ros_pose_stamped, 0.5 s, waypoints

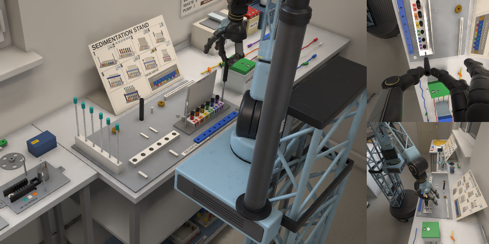R 484 -439 1017, 7 -1 -100, 98 -18 7, 11, tips 0 -19 175, 30 95 176, 0 15 178, -30 95 177. Camera -419 969 1952, 49 -63 -60, -76 -65 6
pose: {position: {x: 0.4839, y: -0.4394, z: 1.0174}, orientation: {x: 0.767, y: 0.640, z: 0.021, w: 0.025}}
gripper: {position: 0.0112}
thumb: {thumb_x: 0.0000, thumb_y: -0.0195, thumb_z: 0.1753}
index: {index_x: 0.0303, index_y: 0.0948, index_z: 0.1759}
middle: {middle_x: 0.0000, middle_y: 0.0150, middle_z: 0.1779}
ring: {ring_x: -0.0303, ring_y: 0.0946, ring_z: 0.1766}

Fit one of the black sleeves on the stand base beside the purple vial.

pose: {position: {x: 0.4851, y: -0.4393, z: 1.0099}, orientation: {x: 0.768, y: 0.640, z: 0.019, w: 0.020}}
gripper: {position: 0.0000}
thumb: {thumb_x: 0.0000, thumb_y: -0.0090, thumb_z: 0.1709}
index: {index_x: 0.0303, index_y: 0.0949, index_z: 0.1758}
middle: {middle_x: 0.0000, middle_y: -0.0024, middle_z: 0.1703}
ring: {ring_x: -0.0303, ring_y: 0.0942, ring_z: 0.1767}
